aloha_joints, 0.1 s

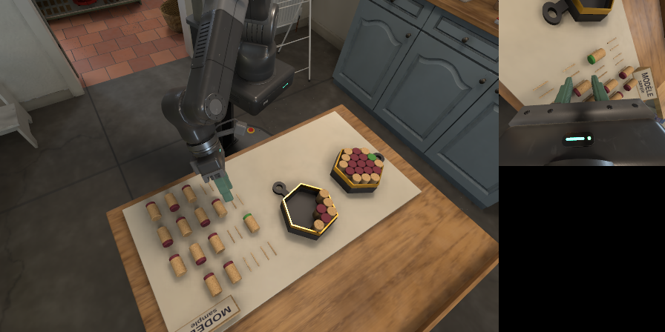R joints 63 42 83 40 43 41, 352 -479 73, 52 -6 -85, 63 -64 43, 36. Torso joints 472. Base. Camera 565 -695 632, -32 45 -83, 77 63 4
[1.107, 0.733, 1.450, 0.689, 0.759, 0.716, 0.33, 0.472, 0.000, 0.000, 0.000]

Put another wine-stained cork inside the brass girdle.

[1.110, 0.740, 1.464, 0.561, 0.669, 0.668, 0.33, 0.472, 0.000, 0.000, 0.000]
